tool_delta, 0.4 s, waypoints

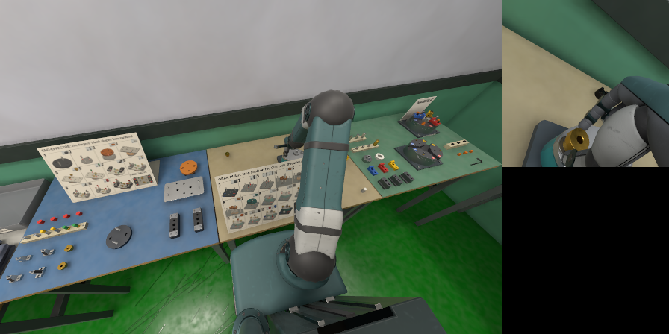R 202 721 654, 0 100 0, 13 0 99, 18, tips 15 24 125, 16 69 125, 7 45 69. Base. Camera 818, 0 80 60, 100 0 0

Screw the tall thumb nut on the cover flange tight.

R500500499500500500489t482508500i516491500m500500500 B500500500
